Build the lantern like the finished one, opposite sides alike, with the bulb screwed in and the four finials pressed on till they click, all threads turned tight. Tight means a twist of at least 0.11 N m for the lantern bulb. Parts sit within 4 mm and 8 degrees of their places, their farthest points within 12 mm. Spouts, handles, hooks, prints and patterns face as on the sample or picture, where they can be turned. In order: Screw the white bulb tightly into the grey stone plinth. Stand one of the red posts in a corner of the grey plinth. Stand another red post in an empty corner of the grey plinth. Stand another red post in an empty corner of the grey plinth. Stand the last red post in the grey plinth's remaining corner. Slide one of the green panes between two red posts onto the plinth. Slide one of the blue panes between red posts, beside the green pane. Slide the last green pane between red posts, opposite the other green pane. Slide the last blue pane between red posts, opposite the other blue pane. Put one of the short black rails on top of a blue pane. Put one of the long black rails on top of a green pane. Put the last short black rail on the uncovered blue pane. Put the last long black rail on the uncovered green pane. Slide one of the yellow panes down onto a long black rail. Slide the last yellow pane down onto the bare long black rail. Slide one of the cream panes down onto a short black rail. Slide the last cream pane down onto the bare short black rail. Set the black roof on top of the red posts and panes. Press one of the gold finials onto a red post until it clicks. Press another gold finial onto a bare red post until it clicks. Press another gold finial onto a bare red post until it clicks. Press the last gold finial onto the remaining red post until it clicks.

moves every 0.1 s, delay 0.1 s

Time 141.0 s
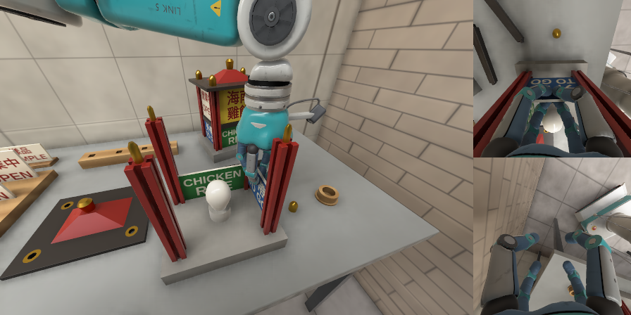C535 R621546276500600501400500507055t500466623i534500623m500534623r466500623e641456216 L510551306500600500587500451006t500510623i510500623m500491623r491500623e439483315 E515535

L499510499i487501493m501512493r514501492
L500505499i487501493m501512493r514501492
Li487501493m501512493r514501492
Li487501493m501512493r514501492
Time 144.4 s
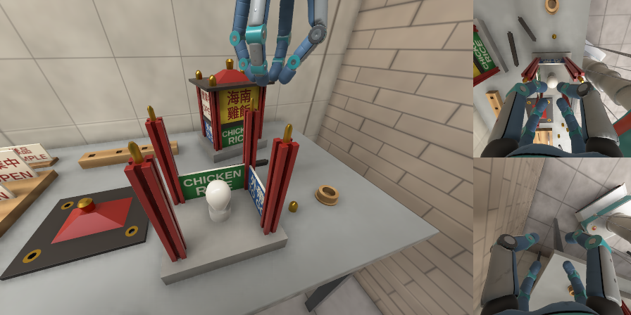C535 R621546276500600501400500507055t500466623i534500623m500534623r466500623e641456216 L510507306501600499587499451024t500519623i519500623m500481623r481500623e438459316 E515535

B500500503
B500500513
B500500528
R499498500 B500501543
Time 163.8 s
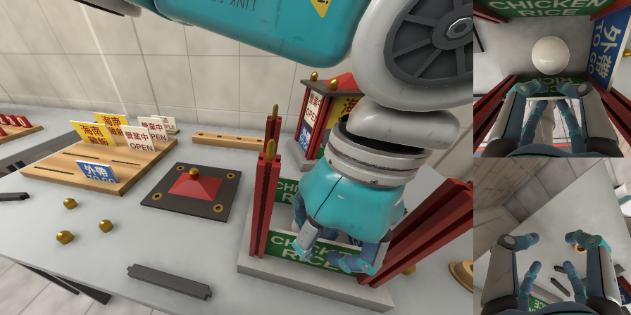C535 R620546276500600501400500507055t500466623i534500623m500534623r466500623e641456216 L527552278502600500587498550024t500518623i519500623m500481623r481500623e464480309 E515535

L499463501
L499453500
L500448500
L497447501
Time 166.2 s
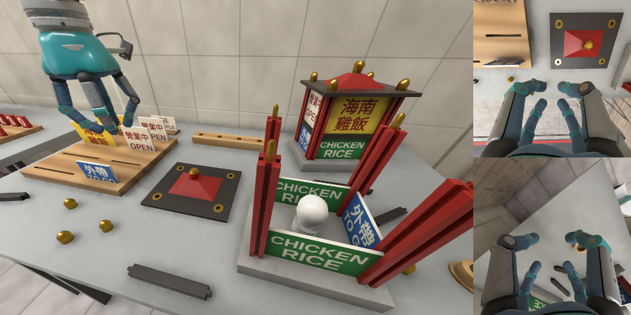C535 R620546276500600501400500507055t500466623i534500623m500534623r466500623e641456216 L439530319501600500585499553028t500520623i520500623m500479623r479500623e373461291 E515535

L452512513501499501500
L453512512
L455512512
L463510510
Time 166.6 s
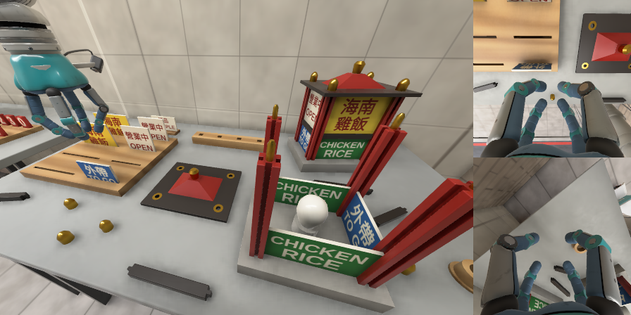C535 R620546276500600501400500507055t500466623i534500623m500534623r466500623e641456216 L418536324500600500584500554028t500520623i520500623m500479623r479500623e365459280 E515535

L474507507
L485504504
L494501501
hold
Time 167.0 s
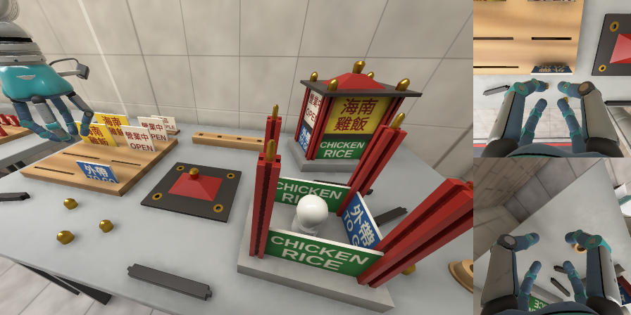C535 R620546276500600501400500507055t500466623i534500623m500534623r466500623e641456216 L410538326500600500584500554028t500520623i520500623m500479623r479500623e364458277 E515535

hold
hold
hold
hold
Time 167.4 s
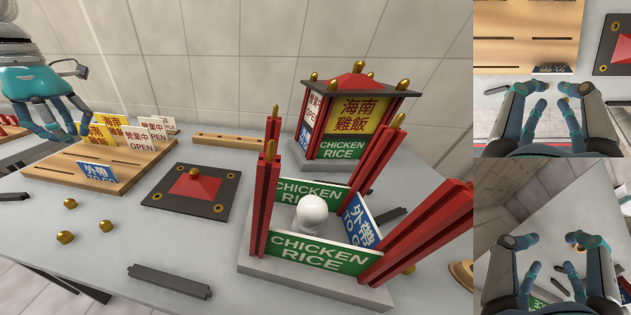C535 R620546276500600501400500507055t500466623i534500623m500534623r466500623e641456216 L410538326500600500584500554028t500520623i520500623m500479623r479500623e364458277 E515535

hold
hold
L501506500
L501515500e503503506
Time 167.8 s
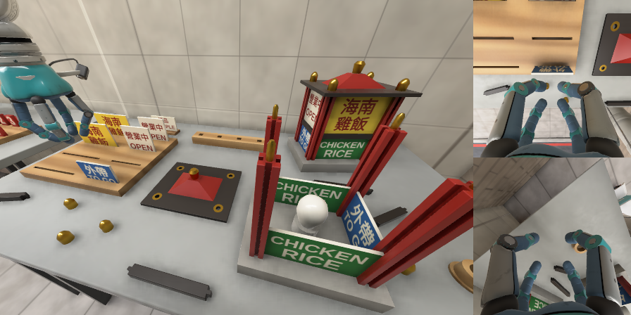C535 R620546276500600501400500507055t500466623i534500623m500534623r466500623e641456216 L411539326500600500584500554028t500520623i520500623m500479623r479500623e364459278 E515535

L501526501500499500500e504508509
L500532502500499500500
L500533500
L500527500
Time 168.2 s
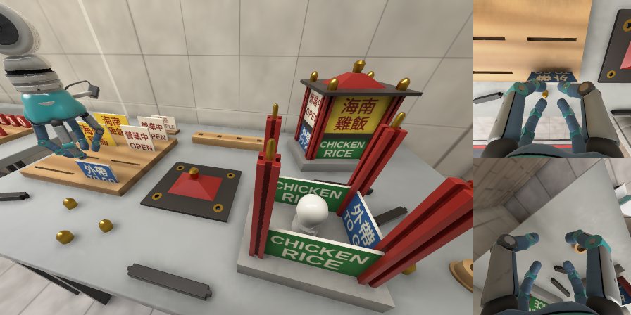C535 R620545276500600501400500507055t500466623i534500623m500534623r466500623e641456216 L411552327500600500584500554028t500520623i520500623m500479623r479500623e366464282 E515535

L500521500
L500516500
L500509500
hold
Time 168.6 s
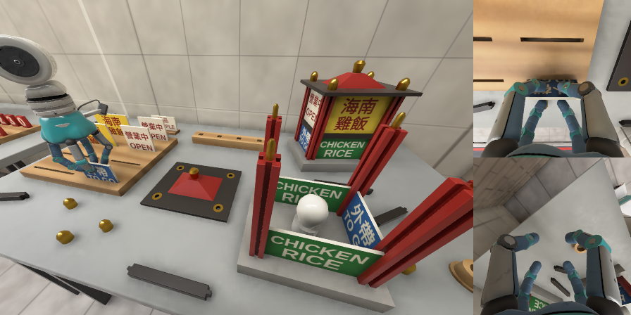C535 R620545276500600501400500507055t500466623i534500623m500534623r466500623e641456216 L411560327500600500584500554028t500520623i520500623m500479623r479500623e367468284 E515535

hold
Lt500496500i496500500m500504500r504500500
Lt500495500i495500500r505500500
Lt500495500i495500500m500505500r505500500
Lt500495500i495500500m500505500r505500500
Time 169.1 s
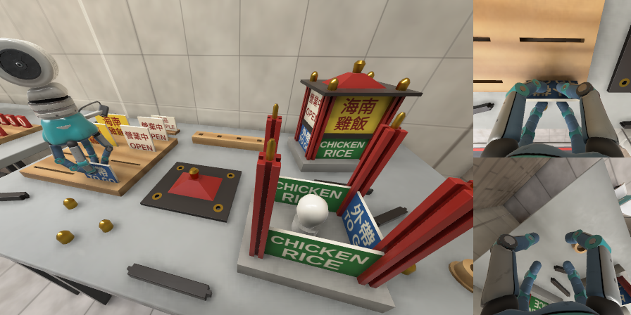C535 R620545276500600501400500507055t500466623i534500623m500534623r466500623e641456216 L411560327500600500584500554021t500517623i517500623m500482623r482500623e367468284 E515535

Lt500495500i495500500m500505500r505500500
Lt500495500i495500500m500505500r506500500
Lt500495500i494500500m500505500r506500500
Lt500495500i494500500m500505500r506500500
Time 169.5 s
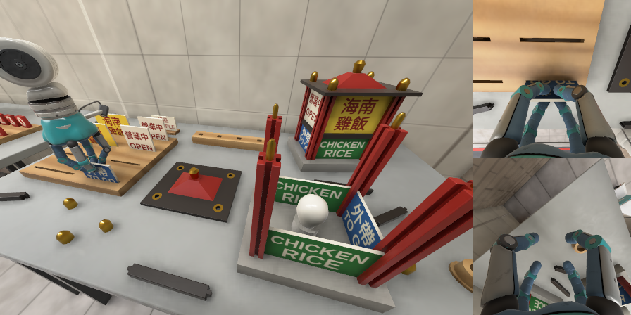C535 R620545276500600501400500507055t500466623i534500623m500534623r466500623e641456216 L411560327500600500584500554011t500511623i512500623m500487623r487500624e367468284 E515535

Lt500499499i498500499m500502499r502500499
Lt500496497i494500496m500506496r508500495
Lt500493495i489500493m500511493r513500492
Lt500490494i486500492m500513492r515500491
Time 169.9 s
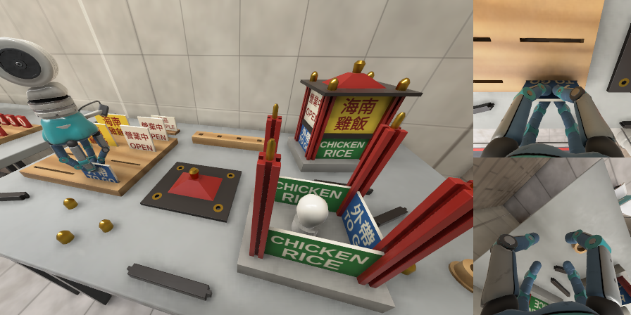C535 R620545276500600501400500507055t500466623i534500623m500534623r466500623e641456216 L411560327500600500584500554008t500510623i510500623m500489623r489500624e367468284 E515535

Lt500491495i487500493m500512493r514500492
Li488500493m500512494
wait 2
L500490499
L502481499
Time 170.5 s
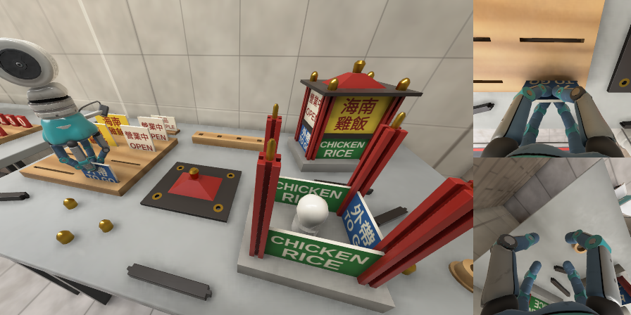C535 R620545276500600501400500507055t500466623i534500623m500534623r466500623e641456216 L411560327500600500584500554006t500509622i509500623m500490622r490500623e367467284 E515535

L513474495
L524471491500502500500
L526474491500509500500
L523481492500515500500
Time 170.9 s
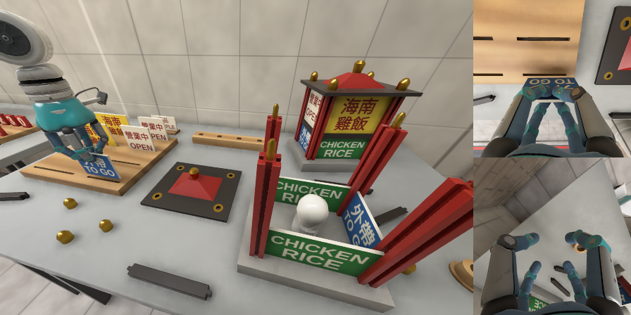C535 R620545276500600501400500507055t500466623i534500623m500534623r466500623e641456216 L417550325500600500585500553006t500509622i509500623m500490622r490500623e367464283 E515535

L525482491500518500500
L530480489500519500500
L535477487499519500500
L538475487500519500500
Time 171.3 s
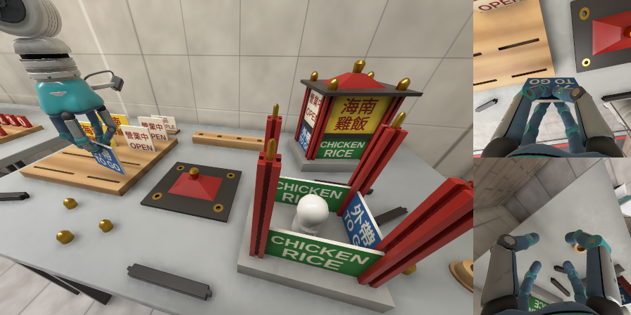C535 R620545276500600501400500507055t500466623i534500623m500534623r466500623e641456216 L428542322500600500595500531006t500509622i509500623m500490622r490500623e370463287 E515535

L540475487500519500500e519496521
L540474487500519500500
L540474487500519500500
L540475486500519500500
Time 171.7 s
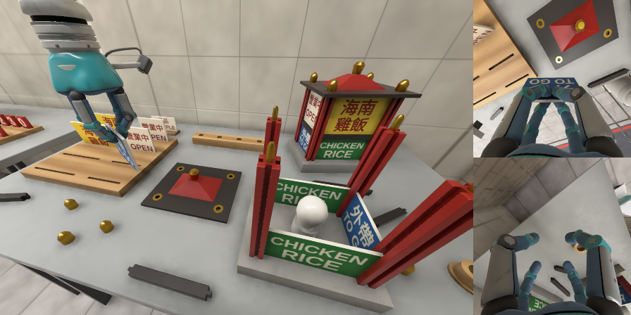C535 R620546276500600501400500507055t500466623i534500623m500534623r466500623e641456216 L448531316500600500600500499006t500509622i509500623m500490622r490500623e381463298 E515535

L540475486500518500500
L540475487500518500500
L540475487500518500500
L540474487500519499500e539488517
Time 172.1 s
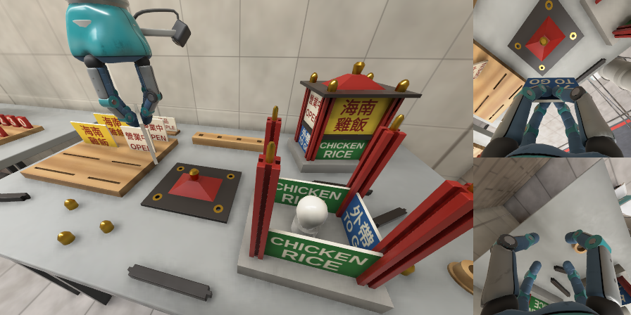C535 R620546276500600501400500507055t500466623i534500623m500534623r466500623e641456216 L463522311500600500597500475006t500509622i509500623m500490622r490500623e392462306 E515535

L540474486500519499500
L540474487500518500500
L541475487500518500500
L540475487500519500500
